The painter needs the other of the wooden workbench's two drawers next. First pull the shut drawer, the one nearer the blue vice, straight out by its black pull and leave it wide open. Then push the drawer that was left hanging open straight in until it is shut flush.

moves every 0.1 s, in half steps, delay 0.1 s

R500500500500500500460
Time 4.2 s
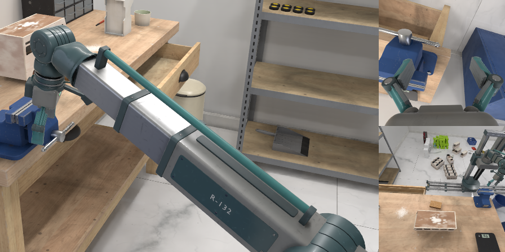C527 R424634505481597513499513401096e454587483

R513500501503498504460
R534500503507494510460
R565500508511488518463
R592500512516482527500
R609508522522478532500
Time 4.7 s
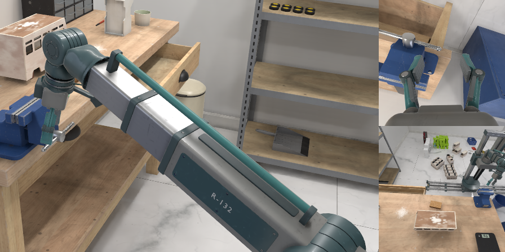C527 R429634506475596516502517401058e460588482

R617520537527474537500
R610534558533472538500
R598550579536470537500
R580562593536470532500
R566570604534470527500
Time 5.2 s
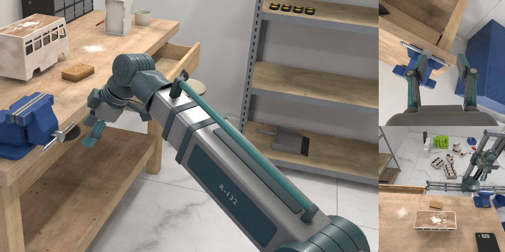C527 R450640515449582526513537408054e492599482

R555574609531470519500
R547578612528468511500
R542580612527468504500
R537582614526466501500
R533584615525466498500
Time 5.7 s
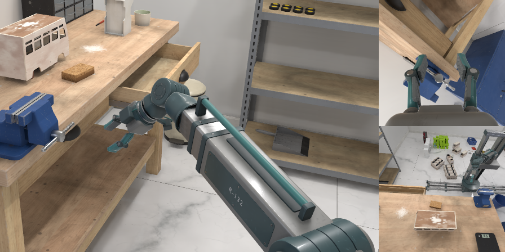C527 R461655537435570528527556422054e509617497

R530584615525466498500
R526584614528468502500
R524584615530468507500
R519584615533470515500
R516582618536472521500
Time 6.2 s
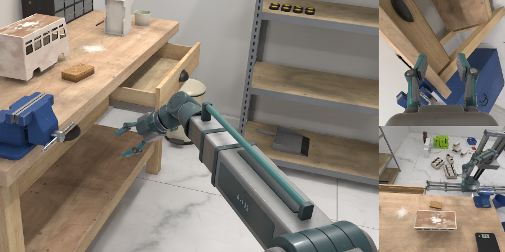C527 R466672559427564525541570441054e516633520

R508580621539476529500
R501578622542480533500
R484576620545484536500
R466570616544486538500
R438556606543488540500
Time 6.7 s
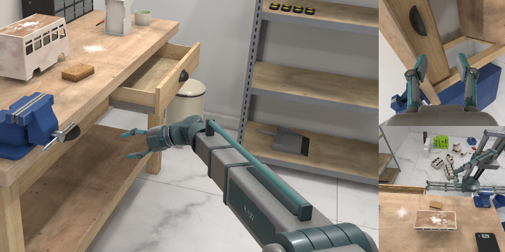C527 R466687583412540526532590469054e523657542

R411540591541490539500
R392524571538494537500
R385510552533496533500
R395504537524498529500
R412498527514500522500
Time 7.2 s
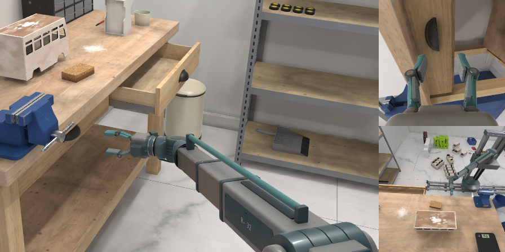C527 R448694599404510527509600495054e512680560

R439500518507500514500
R464498510503500508500
hold
hold
R500500500
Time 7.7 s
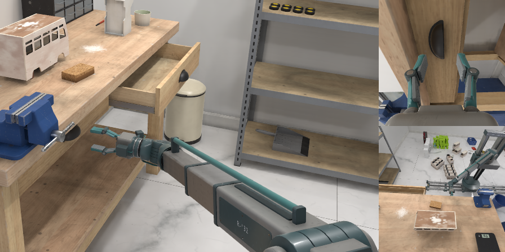C527 R438694602404500527500600500054e501686564

hold
R496500503
R481492509
R462486515
R442482519
R433486522
R431490521
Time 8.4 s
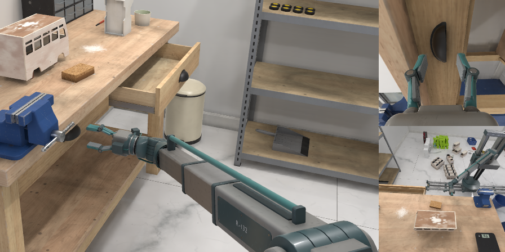C527 R433692604404500527500600500054e497685566

R436496519
R451498515
R464498510
hold
hold
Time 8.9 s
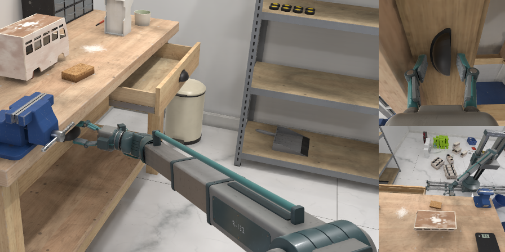C527 R421691607404500527500600500054e486684570

R497500501
hold
hold
R500500500500500500460
R500500500500500500460
R500500500500500500460
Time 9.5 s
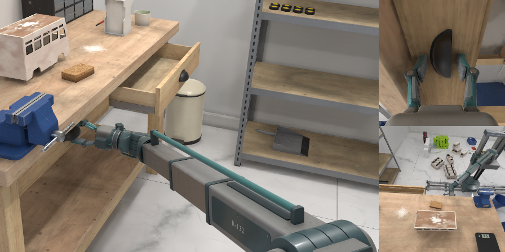C527 R420691607404500527500600500054e485684570

hold
R500500500500500500460
R500502500500500500467
hold
R512502497
